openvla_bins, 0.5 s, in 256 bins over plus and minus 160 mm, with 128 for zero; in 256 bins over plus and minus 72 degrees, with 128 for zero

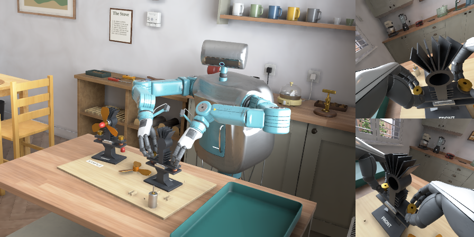R -100 135 1529, 32 94 12, -40 25 -88, 27, tips 15 26 124, 22 68 125, 3 68 125. L -8 159 1463, -40 85 35, 26 -26 93, 27, tips 16 -26 124, 21 -68 126, 4 -68 125. Base. Camera 707, 7 -95 -29

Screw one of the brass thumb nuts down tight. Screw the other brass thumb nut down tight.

128 128 127 130 100 120 40 128 133 129 128 122 128 129 122 128 128 128 128 130 102 121 12 128 123 128 128 132 127 128 134 128 128 128 128
